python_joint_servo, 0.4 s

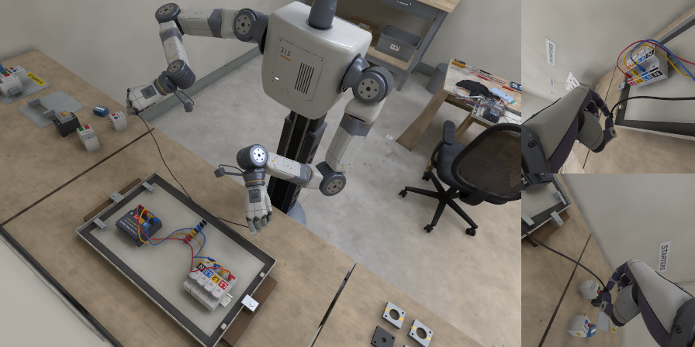R joints 23 75 -42 135 10 -90 52, 451 -408 200, 11 -57 -81, 98 -8 19, 0, tips 18 36 107, 19 55 109, 7 45 63, -10 42 56, -22 41 51. L joints 16 5 -37 110 -46 -107 48, 500 170 119, 8 40 -91, -79 -54 -30, 0, tips 18 -36 107, 19 -56 108, 7 -45 63, -10 -43 56, -22 -42 51. Torso joints 806. Base. Camera 938 361 942, -58 -29 -76, -58 80 14
right.servo_j([0.404, 1.301, -0.735, 2.365, 0.170, -1.566, 0.900])
right.gripper.move(0.000)
right.move_thumb(0.018, 0.036, 0.107)
right.move_index(0.019, 0.055, 0.109)
right.move_middle(0.007, 0.045, 0.063)
right.move_ring(-0.010, 0.042, 0.056)
right.move_little(-0.022, 0.041, 0.051)
left.servo_j([0.272, 0.088, -0.654, 1.916, -0.800, -1.871, 0.842])
left.gripper.move(0.000)
left.move_thumb(0.018, -0.036, 0.107)
left.move_index(0.019, -0.056, 0.108)
left.move_middle(0.007, -0.045, 0.063)
left.move_ring(-0.010, -0.043, 0.056)
left.move_little(-0.022, -0.042, 0.051)
torso.move(0.806)
base.move(0.000, 0.000, 0.000)

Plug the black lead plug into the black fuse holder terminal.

right.servo_j([0.487, 1.237, -0.673, 2.369, 0.147, -1.610, 0.925])
right.move_thumb(0.021, 0.059, 0.090)
right.move_index(0.024, 0.032, 0.090)
right.move_middle(0.007, 0.045, 0.062)
right.move_ring(-0.010, 0.041, 0.057)
right.move_little(-0.021, 0.041, 0.051)
left.servo_j([0.386, -0.031, -0.622, 1.713, -0.926, -1.857, 1.456])
left.gripper.move(0.001)
left.move_thumb(0.021, -0.059, 0.090)
left.move_index(0.024, -0.034, 0.091)
left.move_little(-0.021, -0.042, 0.051)
